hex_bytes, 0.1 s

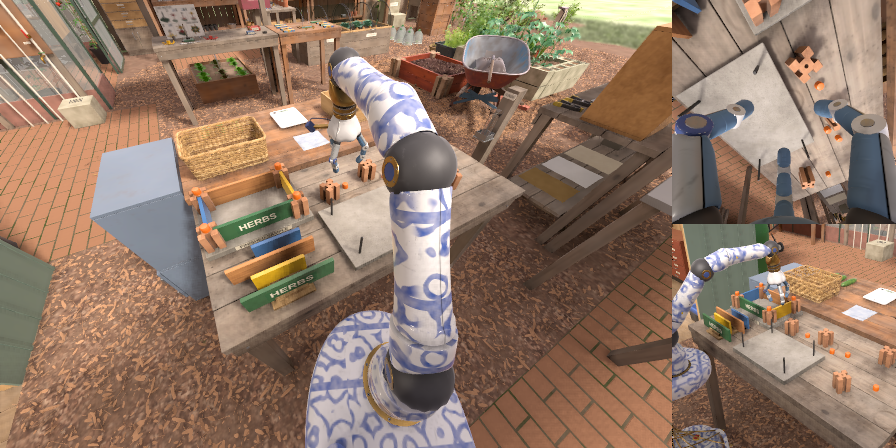R 23 406 599, 1 99 13, 47 -12 87, 77, tips 0 -47 146, 40 23 147, -40 23 147. Base. Camera 642, 0 77 64, 100 0 0

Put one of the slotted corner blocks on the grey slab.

84480E8918278578D2750800800800800800800800800800800800800
